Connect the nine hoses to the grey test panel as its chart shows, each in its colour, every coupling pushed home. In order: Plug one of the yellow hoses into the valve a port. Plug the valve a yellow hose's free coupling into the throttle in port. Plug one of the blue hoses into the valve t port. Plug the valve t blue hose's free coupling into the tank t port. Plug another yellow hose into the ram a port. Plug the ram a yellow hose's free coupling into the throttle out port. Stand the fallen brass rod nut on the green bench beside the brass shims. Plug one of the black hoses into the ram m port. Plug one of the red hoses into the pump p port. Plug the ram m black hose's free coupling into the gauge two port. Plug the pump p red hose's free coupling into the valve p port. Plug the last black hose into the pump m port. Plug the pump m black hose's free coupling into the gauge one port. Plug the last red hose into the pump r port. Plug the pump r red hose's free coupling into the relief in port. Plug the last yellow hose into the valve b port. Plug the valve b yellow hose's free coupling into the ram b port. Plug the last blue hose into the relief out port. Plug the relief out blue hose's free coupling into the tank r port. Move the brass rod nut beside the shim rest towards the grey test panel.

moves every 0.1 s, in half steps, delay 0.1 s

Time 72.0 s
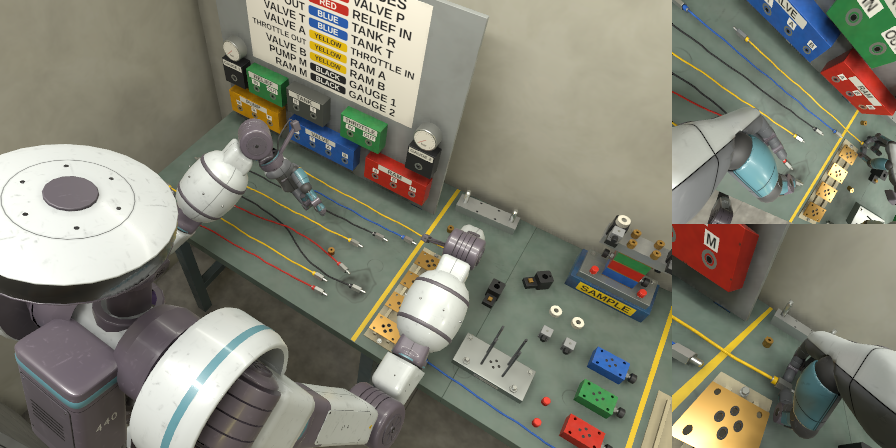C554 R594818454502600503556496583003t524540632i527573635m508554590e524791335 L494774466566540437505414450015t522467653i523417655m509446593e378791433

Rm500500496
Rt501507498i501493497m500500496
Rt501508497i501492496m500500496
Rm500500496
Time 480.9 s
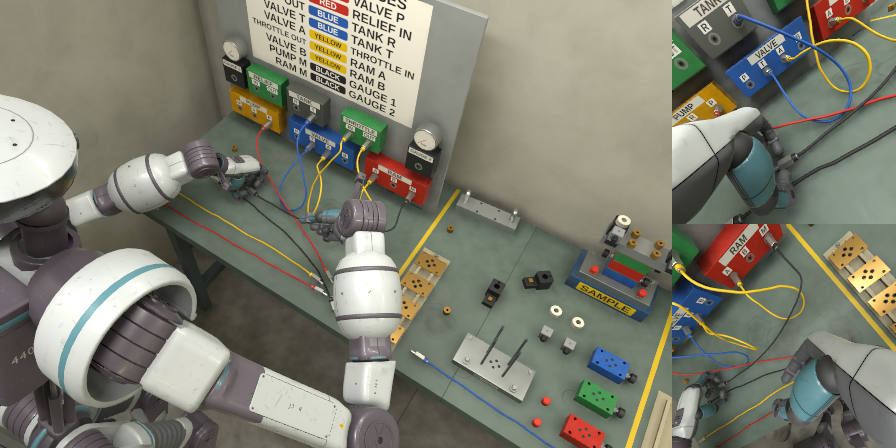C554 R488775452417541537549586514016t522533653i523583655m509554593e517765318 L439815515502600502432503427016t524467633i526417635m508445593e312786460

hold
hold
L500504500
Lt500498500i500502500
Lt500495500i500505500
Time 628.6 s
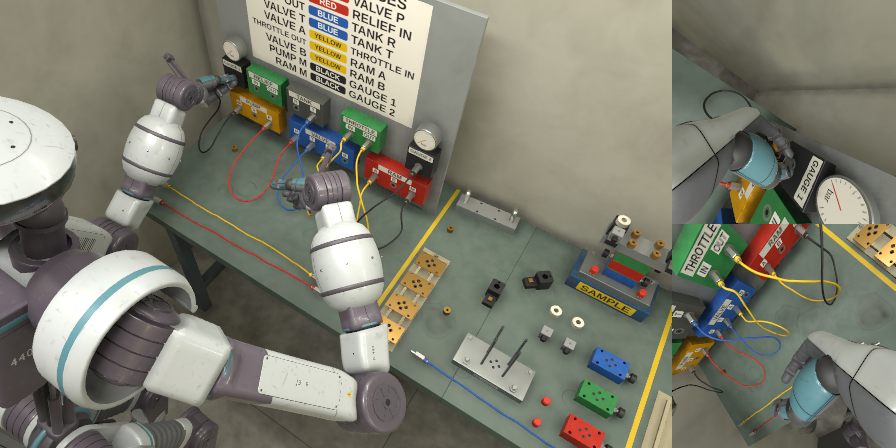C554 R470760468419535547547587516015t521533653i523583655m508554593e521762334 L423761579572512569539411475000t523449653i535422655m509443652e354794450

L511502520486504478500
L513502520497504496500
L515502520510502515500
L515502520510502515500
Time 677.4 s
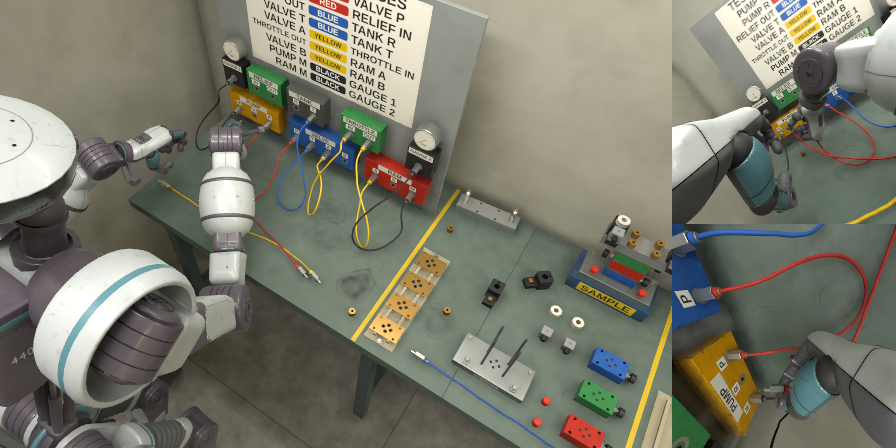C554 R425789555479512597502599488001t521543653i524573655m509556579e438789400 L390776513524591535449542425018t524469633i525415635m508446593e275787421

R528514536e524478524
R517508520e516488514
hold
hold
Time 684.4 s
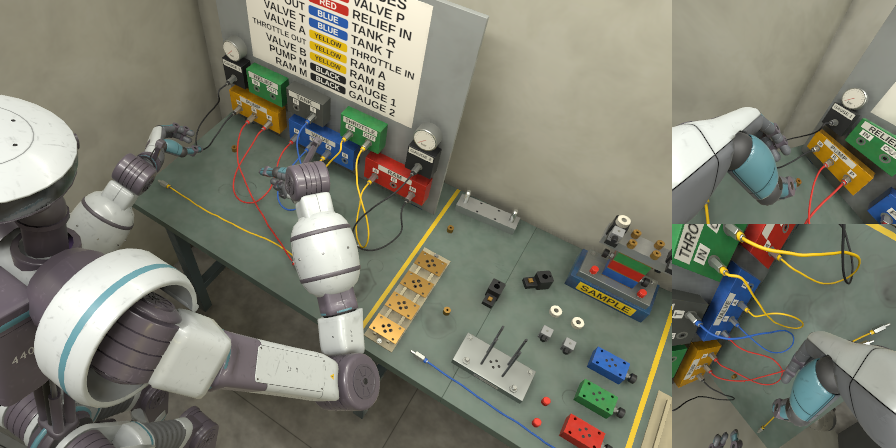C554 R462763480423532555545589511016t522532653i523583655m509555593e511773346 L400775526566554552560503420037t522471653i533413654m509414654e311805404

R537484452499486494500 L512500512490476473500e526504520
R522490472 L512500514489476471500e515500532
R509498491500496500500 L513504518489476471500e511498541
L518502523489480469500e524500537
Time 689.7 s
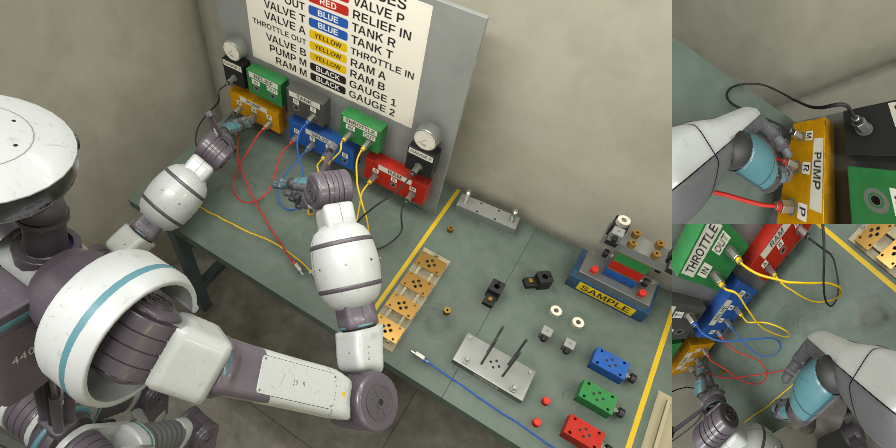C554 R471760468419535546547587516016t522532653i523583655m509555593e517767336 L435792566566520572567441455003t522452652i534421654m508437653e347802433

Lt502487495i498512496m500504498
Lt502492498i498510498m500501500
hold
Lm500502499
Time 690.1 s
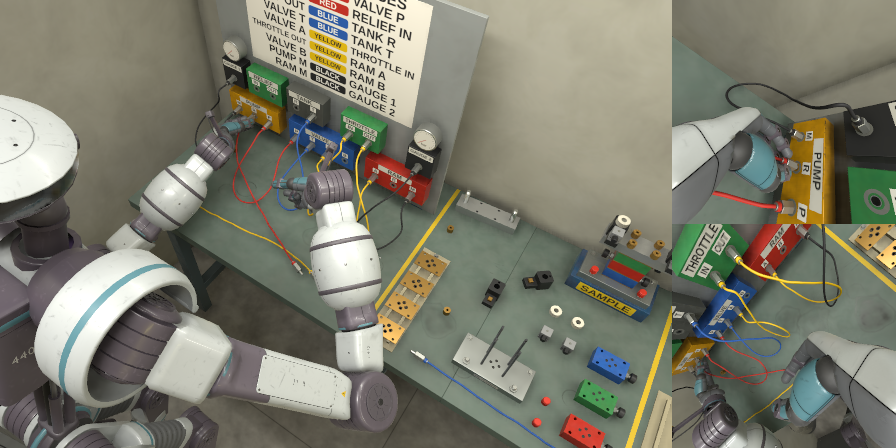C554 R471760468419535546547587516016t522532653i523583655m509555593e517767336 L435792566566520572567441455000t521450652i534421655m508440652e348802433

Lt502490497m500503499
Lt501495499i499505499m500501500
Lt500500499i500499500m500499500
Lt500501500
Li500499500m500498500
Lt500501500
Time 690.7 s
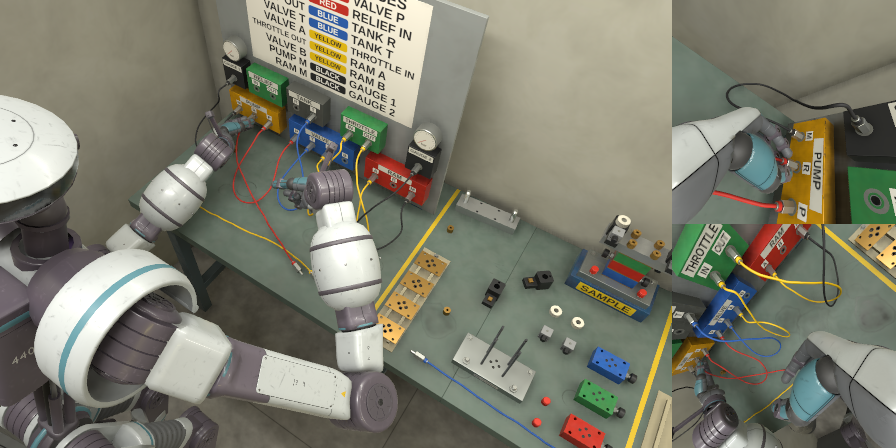C554 R471760468419535546547587516016t522532653i523583655m509555593e517767336 L435792566566520572567441455002t521452652i534420655m508439652e347803432

Lt500502500i500499500m500497500
L500498502t500506500i500495499m500492501
L501496504t500508501i500493499m500484502
L499496506t500508501m501480503
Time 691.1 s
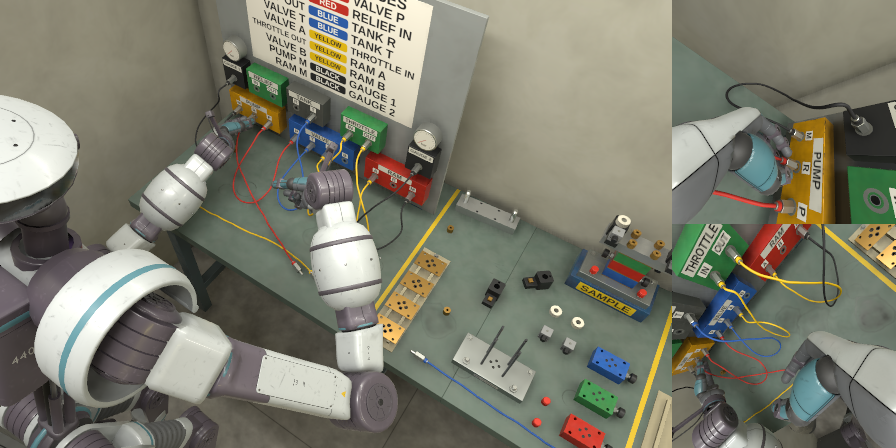C554 R471760468419535546547587516016t522532653i523583655m509555593e517767336 L435792566566520572567441455010t521456652i534416655m508435651e348802433

L499496508i500499500m501480503
L499496508i500502500m501486501
Li500504500m501500500
Lt500501500i500504500m500506500
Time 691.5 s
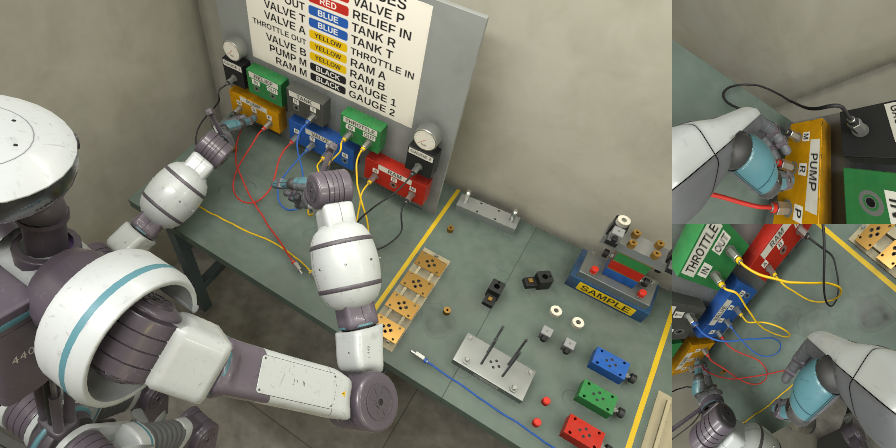C554 R471760469419535546547587516016t522532653i523583655m509555593e517767336 L435791567566520572567441455028t521462653i534414654m509413654e348802434

Li500504500m500507500
Lm500504500
Lt500499500i500501500m500499500
Lt500496500i500503500
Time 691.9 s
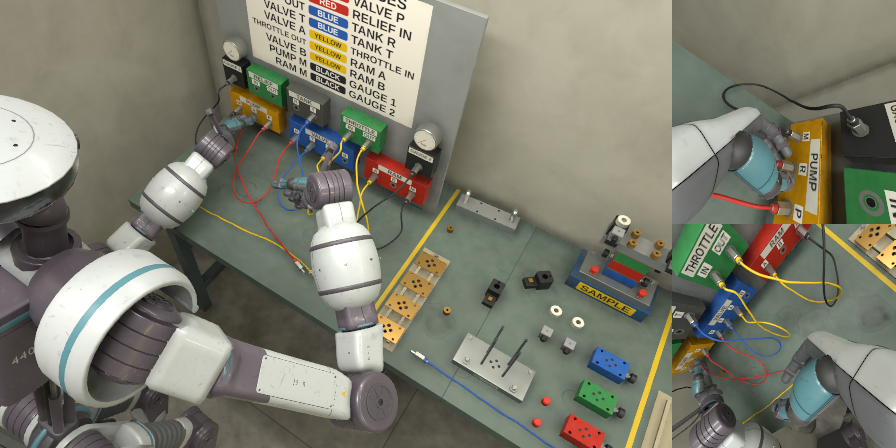C554 R471760468419535546547587516016t522532653i523583655m509555593e517767336 L435791567566520572567441455023t521463653i534418654m509420654e348802434

Li500504500
Lt500496500i500504500
Lt500496500i500504500
Li500504500
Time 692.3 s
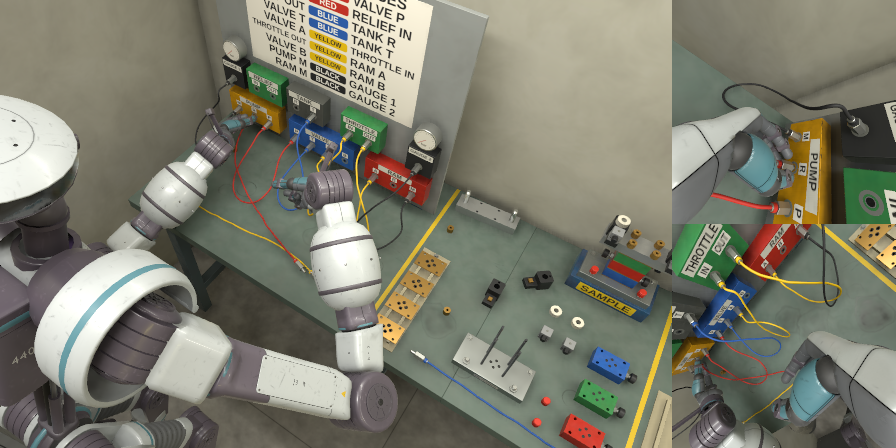C554 R471760468419535546547587516016t522532653i523583655m509555593e517767336 L435791567566520572567441455018t521458653i534422654m509418654e348802434

Lt500497500i500504500
Lt500497500i500505500
Lt500497500i500505500
Lt500497500i500505500
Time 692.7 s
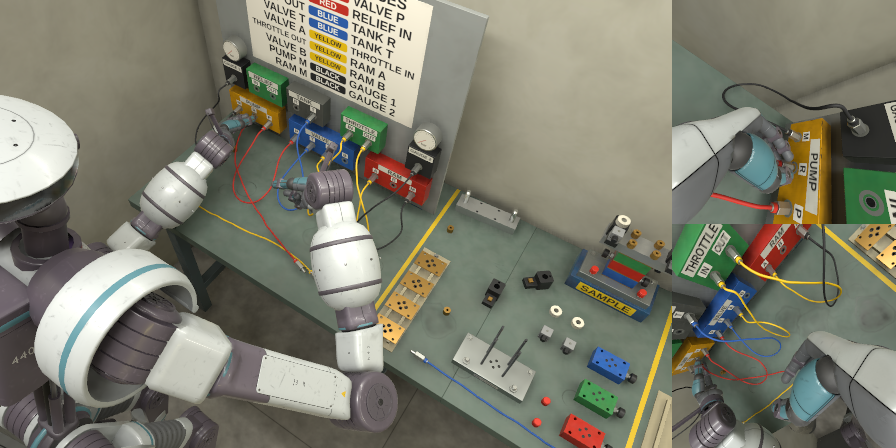C554 R471760468419535546547587516016t522532653i523583655m509555593e517767336 L435791567566520572567441455012t522455653i534427654m509418654e348802434

Lt500496500i500505500
Lt500501500i500505500
Lt500496498i499502499m500502499
Lt501487495i498505497m500507497
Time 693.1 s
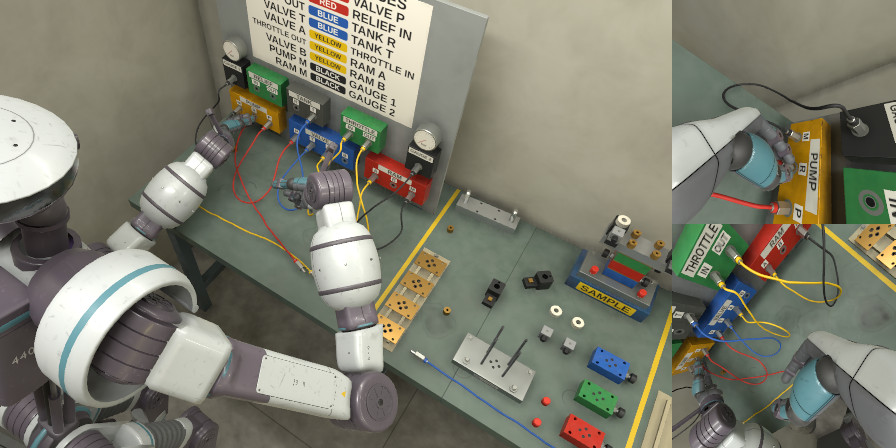C554 R471760468419535546547587516016t522532653i523583655m509555593e517767336 L435791567566520572567441455007t522453653i534433655m509418655e348802434

Lt502478492i497508496m499511496
Lt502478491i498508496m499511496
Lt501481492m499511496
Lt502479491i498509496m500513495
Lt502476489i498510496m500515494
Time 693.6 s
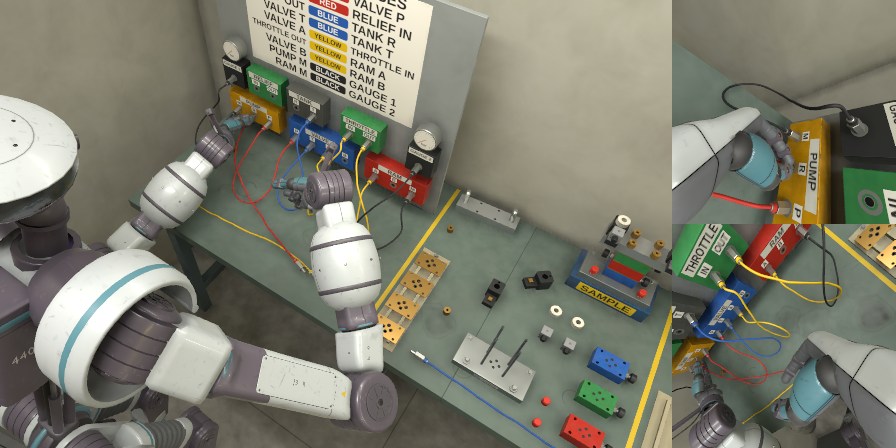C554 R471760468419535546547587516016t522532653i523583655m509555593e517767336 L435791567566519572567441455000t523448652i533436653m508419654e348802434

Lt502473487i498512495m500516493
hold
Li497511495
Lm499517493
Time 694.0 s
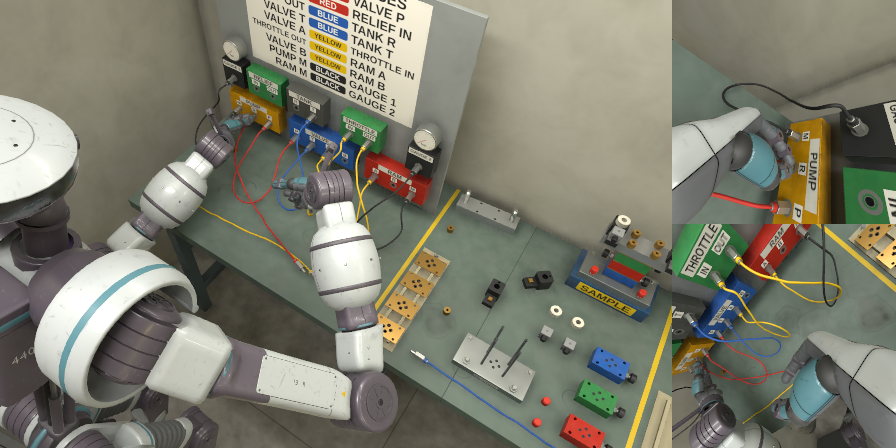C554 R471760468419535546547587516016t522532653i523583655m509555593e517767336 L435791567566519572567441455000t523448651i534437652m509419654e348802434

L500502502
L503502504
L503502506500500502500
L505502507508500511500
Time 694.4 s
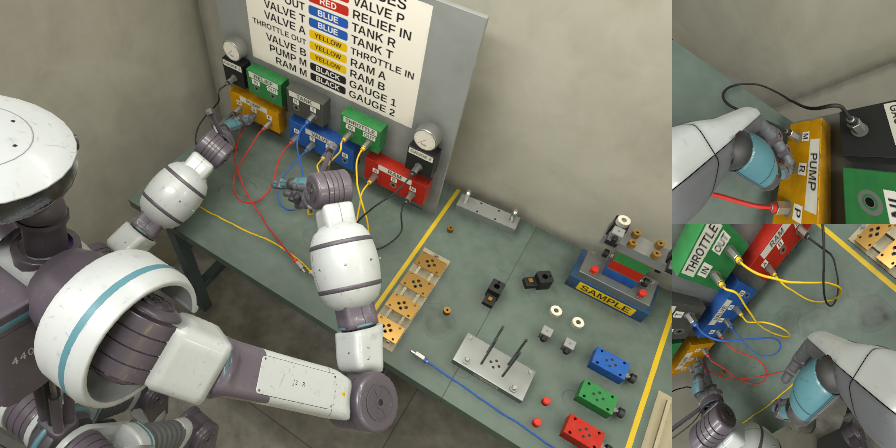C554 R470760468419535546547587516016t522532653i523583655m509555593e517767336 L435791567566519572567441455000t522448651i533436653m509419654e348802434

L507502507513500518500
L509502507516500522500e494496513
L509502509513500520500
L508502511503500504500
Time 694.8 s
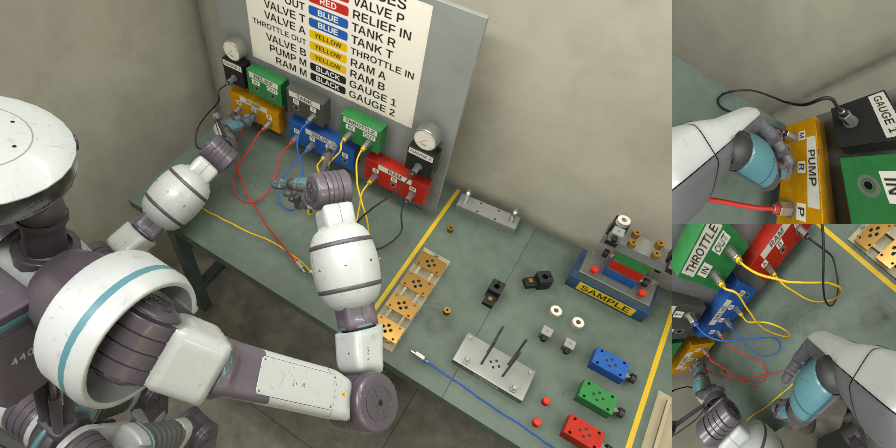C554 R470760468419535546547587516016t522532653i523583655m509555593e517767336 L435790567563521574574454450000t522447651i532436653m509419654e347802435

L506504513489500483500
L506504515482500475500
L506504515481502473500
L506504515482502475500e511496508
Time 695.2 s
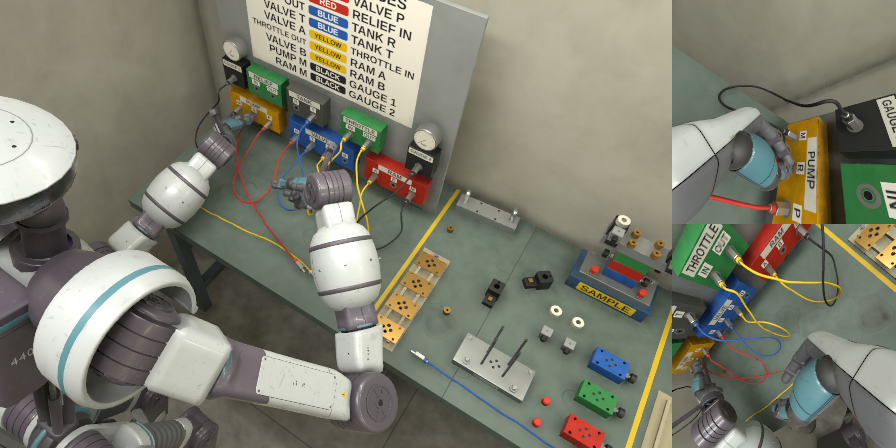C554 R470760468419535546547587516016t522532653i523583655m509555593e517767336 L435790568566520573568443454000t522447651i532436653m509420653e349802435

L509504517485500480500e510494511
L511504517497500496500e508494511
L512504514511500517500e504496512
L514504512518500525500t504472487m499515494e500496512
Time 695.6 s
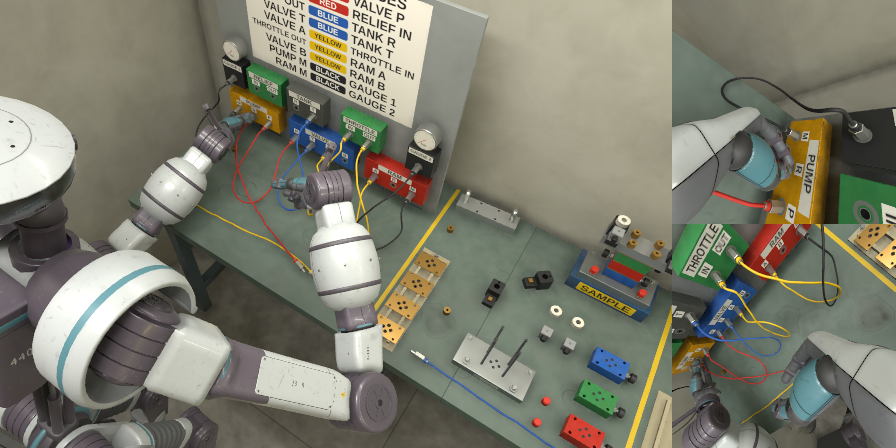C554 R470760468419535546547587516016t522532653i523583655m509555593e517767336 L436790569567518572563435457000t522447651i532436653m509420653e350801435

L512504510516500524500e500496510
L510506513505500505500e505496507
L508506515494500489500
L508506515492500489500
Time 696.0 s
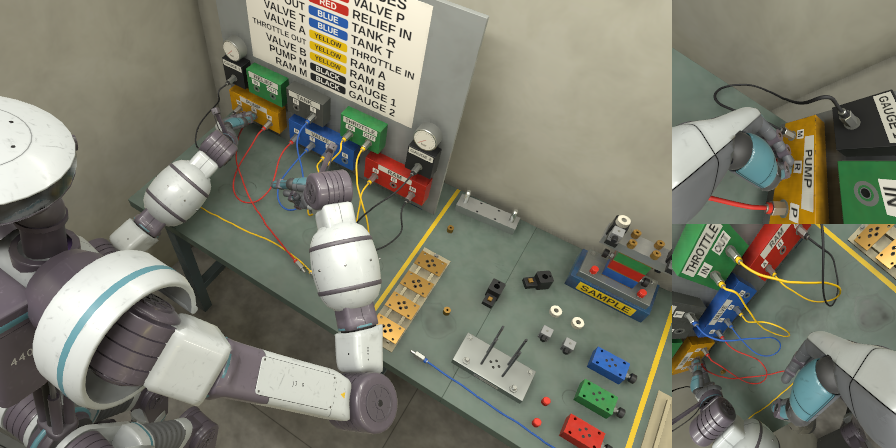C554 R470760468419535546547587516016t522532653i523583655m509555593e517767336 L436790570565520573569445453000t522447651i533436653m509420653e349801436

hold
hold
L508506511500500498500
L508506511500500500500
L510506513508500511500
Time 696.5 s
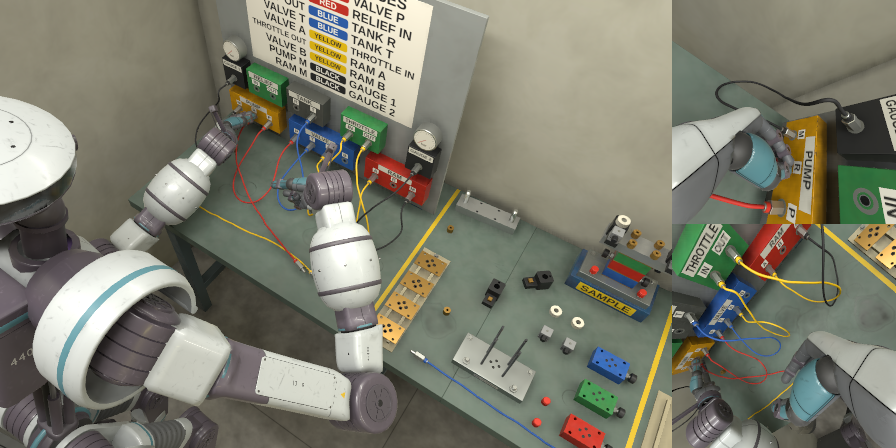C554 R470760468419535546547587516016t522532653i523583655m509555593e517767336 L436790570566520573567441455000t522447651i533436653m509420653e350801436

L512504512515500520500
L512504512516500522500
L512504512513500518500e496494515
L510504515502500502500
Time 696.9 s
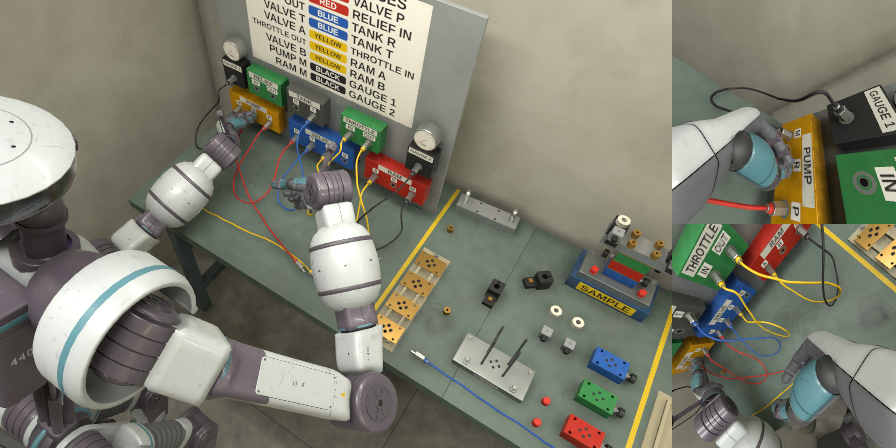C554 R470760468419535546547587516016t522532653i523583655m509555593e517767336 L437790570563522574574455450000t522447651i533436653m509420653e350801436

L508504515492502485500
L507504517484502476500
L507504517482500475500
L509504517482500475500
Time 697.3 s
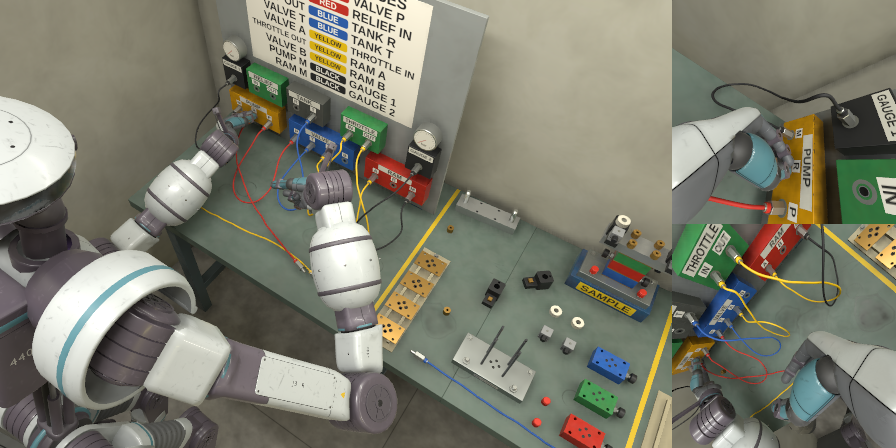C554 R470760468419535546547587517016t522532653i523583655m509555593e517767336 L437790570565520573570447452000t522447651i532437652m509420653e350801437

L509504517484500478500e510496511
L511504517497500496500
L513502516510502515500
L515502516510502515500
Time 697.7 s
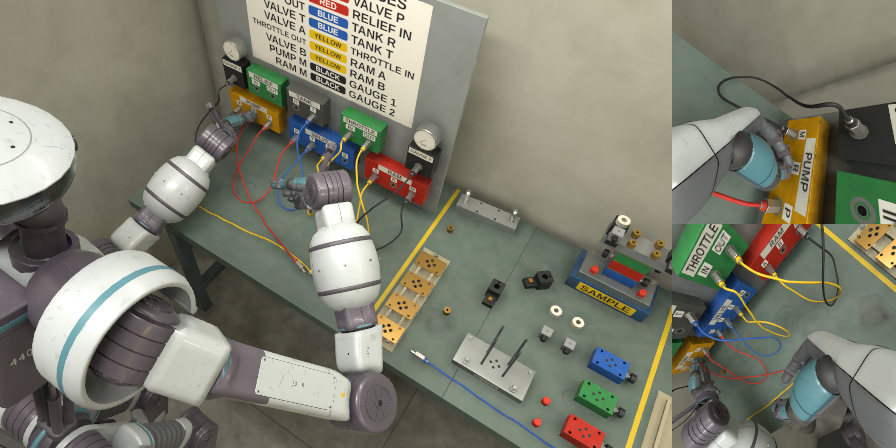C554 R470760468419535546547587517016t522532653i523583655m509555593e517767336 L437790570567519572564437457000t522447651i532437652m509420653e351801437

hold
hold
L515502518508502511500
L517502518516502522500
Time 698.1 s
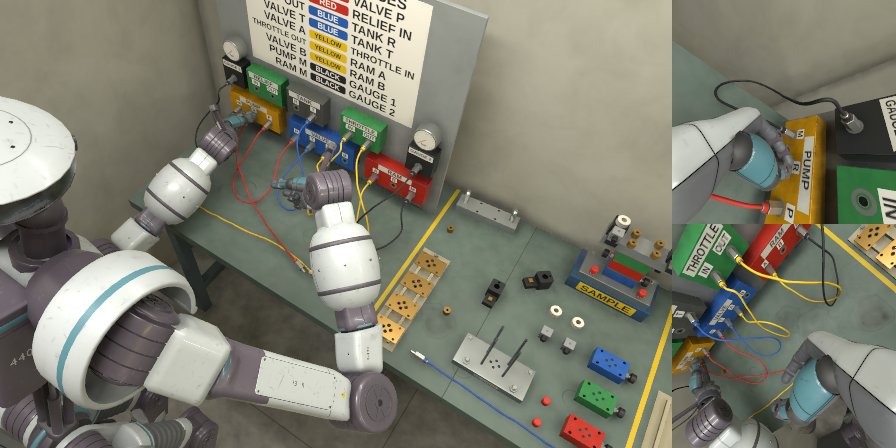C554 R470760468419535546547587517016t522532653i523583655m509555593e517767336 L437790570566519573567442455000t522447651i532437652m509420653e351801437

L519502517516502526500e501492520
L519502517513502520500e501492520
L517502520503502504500e509492517
L518502521492502487500e514492514
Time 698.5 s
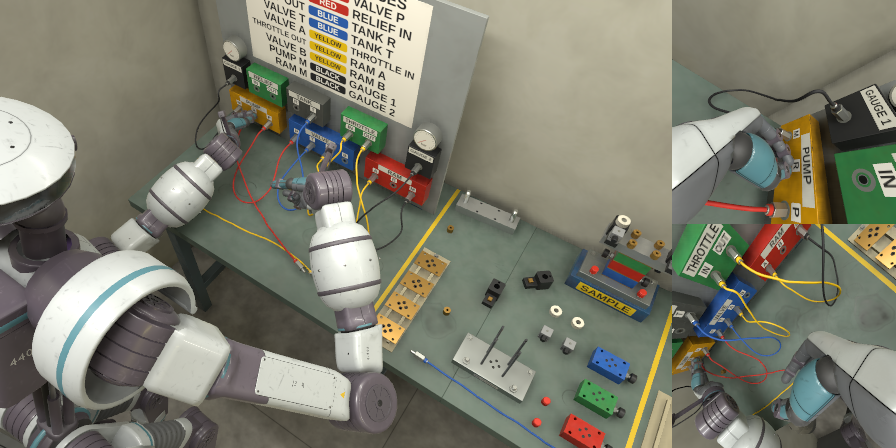C554 R470760468419535546547587517016t522532653i523583655m509555593e517767336 L437790570563522575575456450000t522447651i532436652m509420653e350801437

L516502524484502478500
L516502526482502475500
L516502526482502475500
L516502526487502480500
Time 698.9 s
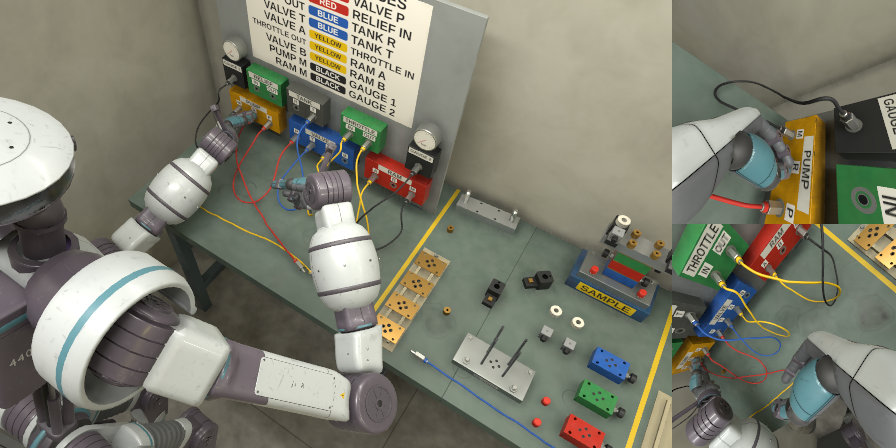C554 R470760468419535546547587517016t522532653i523583655m509555593e517767336 L437790571566519573566440456000t521447651i532438651m509420653e351800437

L518502525497502496500
L520502525510502513500e503492522
L520502523510502515500e504492524
Le509492521
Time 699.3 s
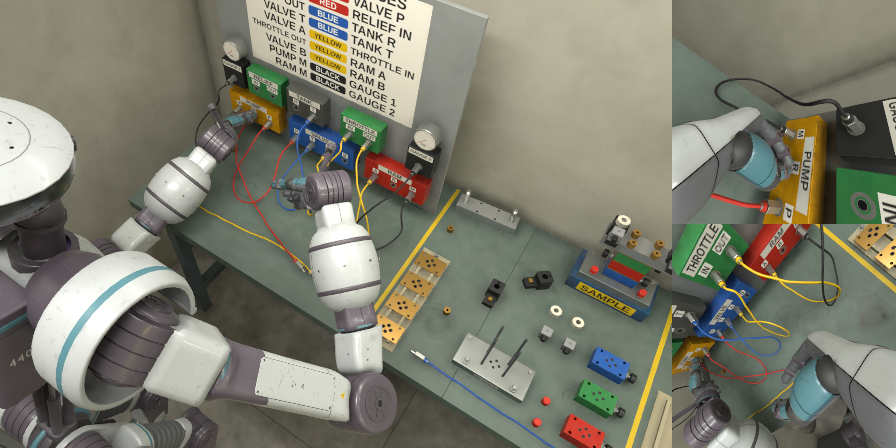C554 R470760468419535546547587517016t522532653i523583655m509555593e517767336 L437790571566519573566440455000t521448651i532438651m509420653e352801437

hold
hold
L515502520500502500500
L512502514
L508502511
